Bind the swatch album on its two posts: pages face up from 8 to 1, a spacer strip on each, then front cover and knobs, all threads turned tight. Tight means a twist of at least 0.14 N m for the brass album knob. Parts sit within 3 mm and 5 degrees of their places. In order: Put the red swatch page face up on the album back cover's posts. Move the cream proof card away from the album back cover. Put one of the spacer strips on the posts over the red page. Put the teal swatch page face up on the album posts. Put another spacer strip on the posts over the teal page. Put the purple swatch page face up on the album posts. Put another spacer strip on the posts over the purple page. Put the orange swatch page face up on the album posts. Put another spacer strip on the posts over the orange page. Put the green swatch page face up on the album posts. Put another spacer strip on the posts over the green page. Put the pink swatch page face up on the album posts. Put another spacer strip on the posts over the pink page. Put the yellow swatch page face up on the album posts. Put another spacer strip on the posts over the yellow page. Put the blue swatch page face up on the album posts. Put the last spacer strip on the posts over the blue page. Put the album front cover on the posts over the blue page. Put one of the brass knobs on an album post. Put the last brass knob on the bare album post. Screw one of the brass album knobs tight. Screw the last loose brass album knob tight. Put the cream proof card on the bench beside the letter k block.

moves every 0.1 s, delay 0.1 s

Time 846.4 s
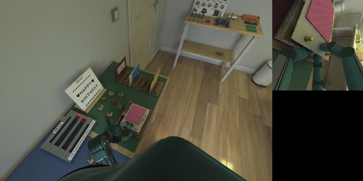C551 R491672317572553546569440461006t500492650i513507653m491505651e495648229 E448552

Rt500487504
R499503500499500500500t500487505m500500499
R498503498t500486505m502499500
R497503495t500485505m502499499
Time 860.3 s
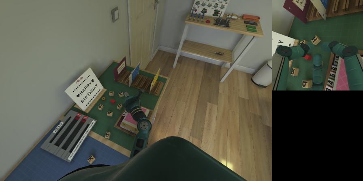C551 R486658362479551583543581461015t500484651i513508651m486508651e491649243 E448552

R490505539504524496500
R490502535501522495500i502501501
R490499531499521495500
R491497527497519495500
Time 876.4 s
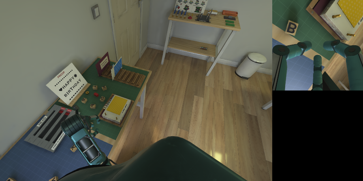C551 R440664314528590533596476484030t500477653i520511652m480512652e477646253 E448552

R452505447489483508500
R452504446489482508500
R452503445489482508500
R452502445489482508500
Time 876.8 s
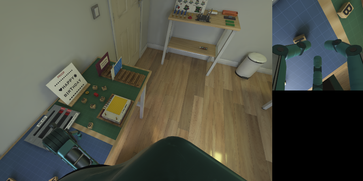C552 R420667292512596524598485511032t500476653i521512652m479512652e475647249 E448552

R453501445489482507500
R455501445489483507500
R454500443489483508500
R455500443489483508500
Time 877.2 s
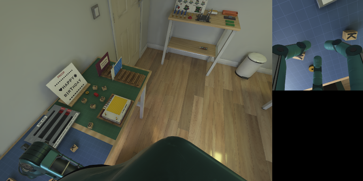C552 R401667268498599511593498536032t500476653i521512652m479512652e470646247 E448552

R456499442489483508500
R457498442489483508500
R458496441489483507500
R459496441489484507500
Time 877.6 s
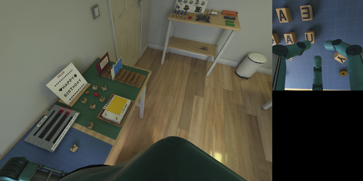C551 R383667244487599495581514557032t500476653i521512652m479512652e462644244 E448552

R460495441490485508500
R460495440490485508500
R461494438490485508500
R462493438490486508500
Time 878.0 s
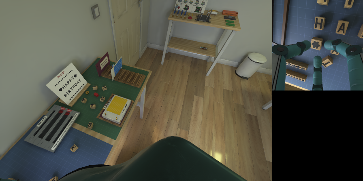C551 R366665218481596478565529570032t500476653i521512652m479512652e451640241 E448552

R464492438490486508500
R467491440491487507500
R476493455494491506500
R485495472496495504500
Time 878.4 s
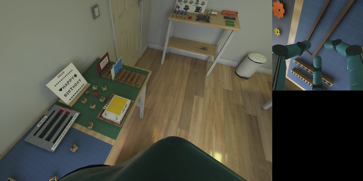C551 R352661193478590462547543577032t500476653i521512652m479512652e439632234 E448552

R493498487
hold
hold
hold
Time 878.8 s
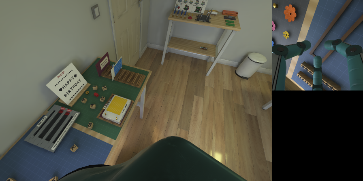C552 R350661188477589460544546577032t500476653i521512652m479512652e435629232 E448552

B501500500
B510500499
B524500496
B540500494
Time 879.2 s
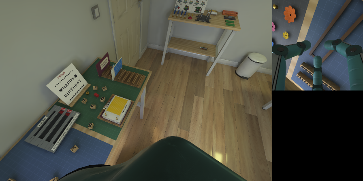C551 R349660188477589460544546577032t500476653i521512652m479512652e435629232 E448552

R496502504499500500500 B551500492
B554500491
B549500491
B537500494
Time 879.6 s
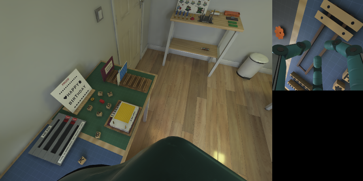C552 R350661188477588459544547576032t500476653i521512652m479512652e439629229 E448552

B520500497
hold
hold
hold
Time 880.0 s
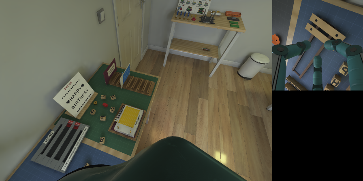C552 R350661188477588459544547577032t500476653i521512652m479512652e436629232 E448552

hold
hold
R493515494
R490526487
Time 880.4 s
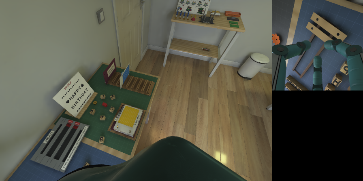C552 R350661188476588459544547577032t500476653i521512652m479512652e436629232 E448552

R493521488
hold
hold
hold
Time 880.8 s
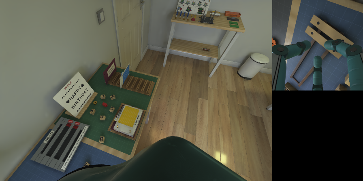C551 R347668184477588459544547577032t500476653i521512652m479512652e434627231 E448552

hold
hold
R500500499
R501500499
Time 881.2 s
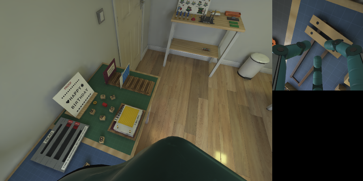C551 R347668184477588459544547577032t500476653i521512652m479512652e434628230 E448552

hold
hold
R500499500
hold
R497506497
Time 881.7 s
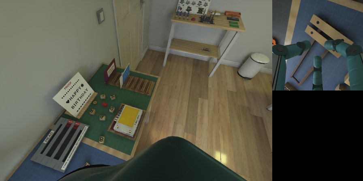C552 R347668184477588459544547577032t500476653i521512652m479512652e434628230 E448552

R494517492
R493522490
R495518493
R498510496
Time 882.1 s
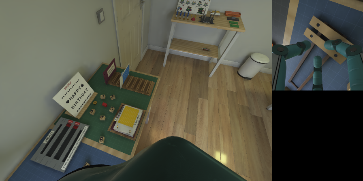C552 R345674182477588459544547577032t500476653i521512652m479512652e431625229 E448552

R503505497
R506501496
R509500496
R507500497
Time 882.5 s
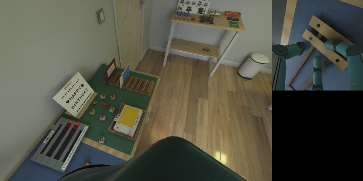C552 R346676180477588459544547577032t500476653i521512652m479512652e432625228 E448552

R501500499
R498501500
R498503501
R500505501
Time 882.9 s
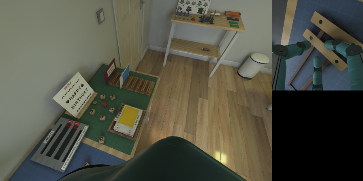C551 R347676179477588459544547577032t500476653i521512652m479512652e433627228 E448552

R500504500
hold
R500501500
hold
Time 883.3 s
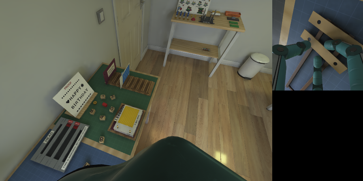C551 R347678179477588459544547577032t500476653i521512652m479512652e433626228 E448552

Rt500505500i496498500m504498500
hold
Rt500505500i496498500m504498500
Rt500503499i497498499m504498499
Rt500503498i495497497m505497497
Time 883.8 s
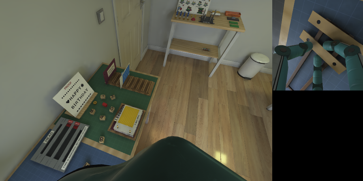C551 R347678179477588459544547577025t500480653i518511653m481511653e433626228 E448552

Rt500501500i498499500m502499500
Rt500499501i498499500m502499500
hold
Ri497498500m503498500
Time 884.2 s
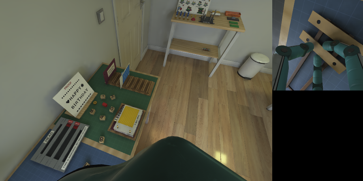C551 R347678179477588459544547577024t500481653i518510653m482510653e433626228 E448552

Rm503498499
Ri497498499
R500498500m504498499
R501495501i496498499
R502488502i496498498m504498498
R505481505m504497498
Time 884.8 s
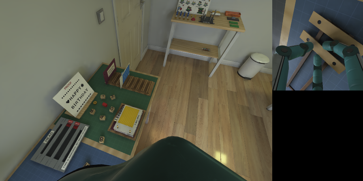C551 R347677179477588459544547577023t500481653i518510653m482510654e433627228 E448552

R513477517499503500500
R525479535497507500500i495497498m505497498
R535482548496509499500
R541486555496511499500i495497498
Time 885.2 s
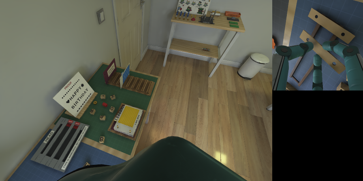C551 R352669187474587459547548574023t500481653i518510653m482510653e441633232 E448552

R544489558496511499500i495497497m505497497
R546492558497512498500m506497497
R546493557499512498500
R547494556499512498500
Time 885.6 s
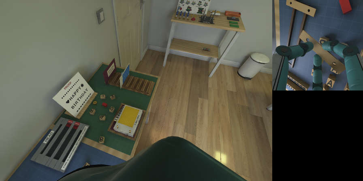C552 R370663210469585459559552562023t500481653i517510653m483510653e461644240 E448552

R548494556499513498500i494497498
R548495556500514498500
R549495555501514498500m506496497
R549495554501514498500i494496497
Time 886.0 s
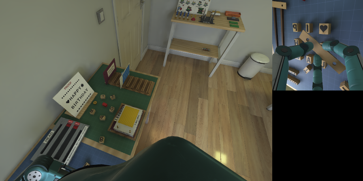C552 R389661234463586464570551549023t500481653i517510653m483510653e479648242 E448552

R551495554501515497500
R551496553502516497500i493496497
R552496552502517498500m507496497
R552496552502518498500i493496497
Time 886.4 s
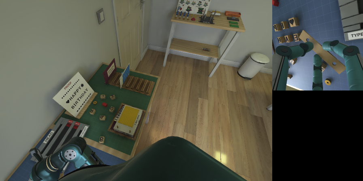C552 R410658257458587474581549533022t500481653i517510653m483510653e490649237 E448552

R553497551503518498500
R554497550503518498500
R555498549503518498500i492496497
R556498548503518498500
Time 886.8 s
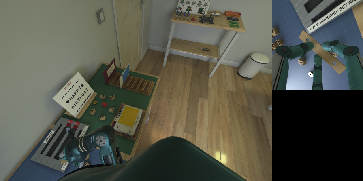C551 R432657278454588488587547513022t500481653i517510653m483510653e491649234 E448552

R558499546503518499500
R560500545503518499500m508496497
R561503543503518500500
R562508540502518500500
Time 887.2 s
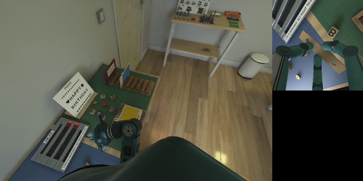C552 R456656298454589503588546491022t500481653i517510653m483510653e490649239 E448552

R557511533501516501500i492495496
R540511522501511500500m508495496
R523509512501507500500
R510505505i491495496
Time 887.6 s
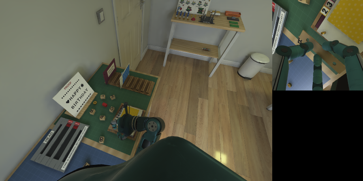C552 R477660311454588514584548473022t500481653i517510653m483510653e493648245 E448552

hold
Rm509495496
hold
hold
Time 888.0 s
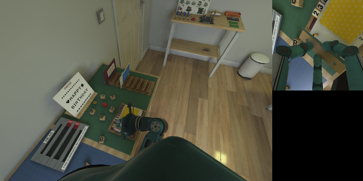C551 R480661313455588516583548471022t500481653i517510653m483510653e494648246 E448552

R502504506499498500500
R503508510498497500500
R503508509
R501506504500499500500
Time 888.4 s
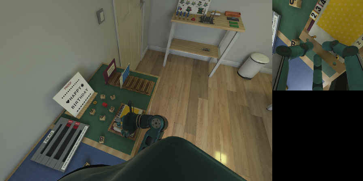C551 R481663315454588513584548473022t500481653i517510653m483510653e495648248 E448552

R500504500i490494496
R500504499m510494496
R500506500
R500508500
